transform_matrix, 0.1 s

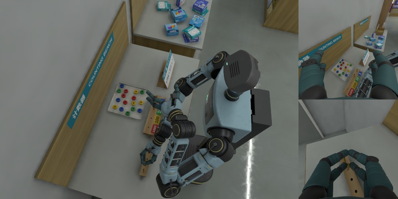R 388 285 151, 35 71 -62, 90 -44 0, 0, tips 19 -6 130, 19 7 131, -19 10 131, -19 -10 131. L 359 59 574, 47 -82 -33, -88 -48 -6, 112, tips 19 66 131, 19 -66 131, -19 -66 131, -19 66 131. Base. Camera 353 531 1399, 6 -46 -89, -98 -19 3
right matrix: 0.271 0.898 0.347 0.388 0.556 -0.440 0.705 0.285 0.786 0.001 -0.618 0.151; gripper: 0.000; thumb: 0.019 -0.006 0.130; index: 0.019 0.007 0.131; middle: -0.019 0.010 0.131; ring: -0.019 -0.010 0.131
left matrix: 0.105 -0.876 0.470 0.359 -0.321 -0.477 -0.818 0.059 0.941 -0.065 -0.331 0.574; gripper: 0.112; thumb: 0.019 0.066 0.131; index: 0.019 -0.066 0.131; middle: -0.019 -0.066 0.131; ring: -0.019 0.066 0.131
base: 0.000 0.000 0.000

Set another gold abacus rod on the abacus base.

right matrix: 0.289 0.884 0.367 0.390 0.548 -0.468 0.694 0.252 0.785 0.000 -0.619 0.176; thumb: 0.019 -0.004 0.130; index: 0.019 0.004 0.129; middle: -0.019 0.004 0.129; ring: -0.019 -0.004 0.129
left matrix: 0.104 -0.876 0.471 0.359 -0.322 -0.477 -0.818 0.059 0.941 -0.066 -0.332 0.574
